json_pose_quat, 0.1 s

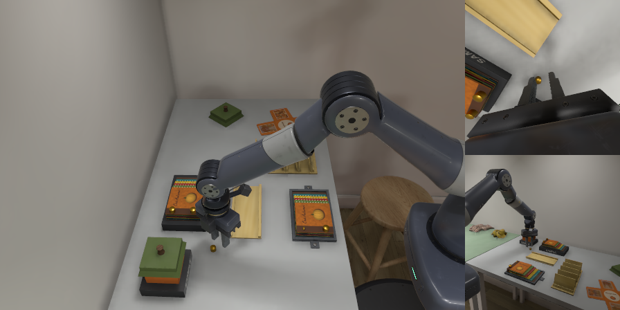R 640 23 49, 0 -1 -100, -85 53 0, 28. Base. Camera 475 604 869, 15 -74 -66, -99 -16 -5
{"arm": {"position": [0.640, 0.023, 0.049], "rotation": [0.003, 0.486, -0.874, 0.001], "gripper": 0.028}, "base": [0.000, 0.000, 0.000]}

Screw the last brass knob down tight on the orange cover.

{"arm": {"position": [0.660, 0.028, 0.046], "rotation": [-0.002, 0.516, -0.856, 0.001]}}
